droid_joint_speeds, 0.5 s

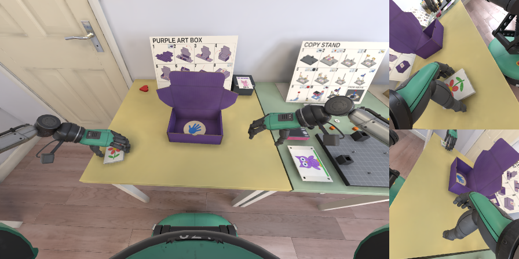R joints 13 71 -14 113 97 -63 -49, 417 -267 851, 0 2 -100, 36 93 2, 80, tips 15 -1 124, 21 94 125, 4 94 125, -12 95 122, -28 96 107. L joints 21 79 -37 98 116 -56 -82, 402 341 773, 2 -2 -100, -22 98 -2, 92, tips 15 7 124, 21 -99 125, 4 -101 125, -13 -100 122, -28 -99 105. Torso joints 236. Base. Head 0 45. Camera 137 0 1280, 61 0 -79, 0 -100 0

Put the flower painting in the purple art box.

[0.00, 0.00, 0.00, 0.00, 0.00, 0.00, 0.00, 0.17, 0.000, 0.000, 0.000, 0.000, 0.000, 0.000, 0.000, 0.000, 0.000, 0.000, 0.000, 0.000, 0.000, 0.000, 0.000, 0.00, 0.00, 0.00, 0.00, 0.00, 0.00, 0.00, 0.31, 0.000, -0.008, -0.001, 0.000, 0.018, 0.000, 0.000, 0.015, -0.001, 0.000, 0.017, 0.000, 0.000, -0.006, -0.002, 0.000, 0.000, 0.000, 0.000, 0.00, 0.00]
